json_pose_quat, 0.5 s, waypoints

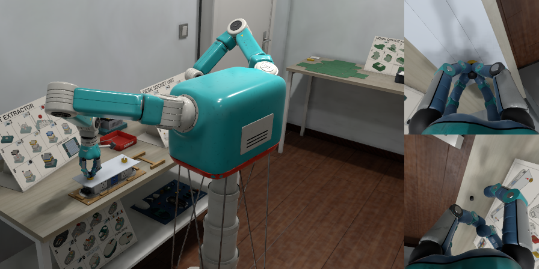R 375 -223 146, 0 0 -100, 94 -34 0, 0, tips 0 18 98, 33 0 123, 0 19 87, -33 0 123. L 376 352 89, 0 3 -100, -94 -35 -1, 7, tips 0 10 122, 8 0 122, 0 -11 122, -13 0 123. Base. Camera -849 1152 912, 59 -70 -41, -75 -66 4
{"right": {"position": [0.375, -0.223, 0.146], "rotation": [0.001, 0.818, 0.576, 0.000], "gripper": 0.000, "thumb": [0.000, 0.018, 0.098], "index": [0.033, 0.000, 0.123], "middle": [0.000, 0.019, 0.087], "ring": [-0.033, 0.000, 0.123]}, "left": {"position": [0.376, 0.352, 0.089], "rotation": [0.012, -0.821, 0.571, 0.007], "gripper": 0.007, "thumb": [0.000, 0.010, 0.122], "index": [0.008, 0.000, 0.122], "middle": [0.000, -0.011, 0.122], "ring": [-0.013, 0.000, 0.123]}, "base": [0.000, 0.000, 0.000]}

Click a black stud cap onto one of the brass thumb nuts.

{"right": {"position": [0.376, -0.222, 0.146], "rotation": [0.001, 0.818, 0.576, -0.001], "thumb": [0.000, 0.022, 0.090], "index": [0.034, 0.000, 0.123], "middle": [0.000, 0.020, 0.091], "ring": [-0.034, 0.000, 0.123]}, "left": {"position": [0.376, 0.352, 0.094], "rotation": [0.010, -0.821, 0.570, 0.009], "gripper": 0.000, "thumb": [-0.001, -0.003, 0.115], "index": [-0.006, 0.000, 0.114], "middle": [-0.004, 0.009, 0.110], "ring": [0.011, 0.000, 0.108]}}
